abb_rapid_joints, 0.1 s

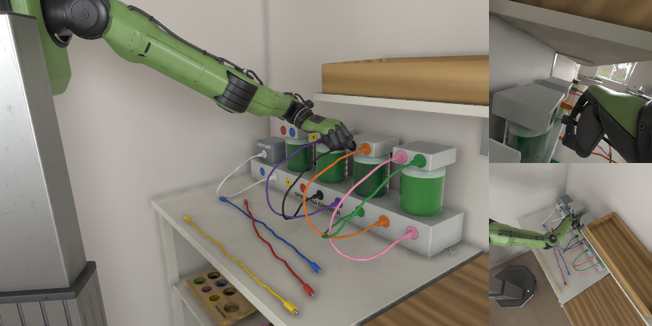R joints 5 57 57 -96 131, 244 -757 227, -12 -48 -87, -82 -45 37, 2, tips 18 34 106, 18 57 108, 7 45 62, -11 44 55. Torso joints 928. Base. Camera -771 -463 508, 96 0 -28, -2 -100 -6
MoveAbsJ [4.8,57.2,57.4,-96.2,130.7], vmax, fine, tool0;
g_MoveTo 2.1;
Set_thumb [17.8,34.3,105.7];
Set_index [18.4,57.2,107.9];
Set_middle [6.5,45.5,62.0];
Set_ring [-10.7,43.9,54.8];
Set_torso [928.2];
Set_base [0.0,0.0,0.0];

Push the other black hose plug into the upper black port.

MoveAbsJ [6.4,56.9,55.4,-95.0,129.5], vmax, fine, tool0;
g_MoveTo 0.0;
Set_thumb [18.8,44.1,101.4];
Set_index [21.1,45.4,100.7];
Set_middle [6.5,45.5,62.4];
Set_ring [-10.7,44.1,54.6];
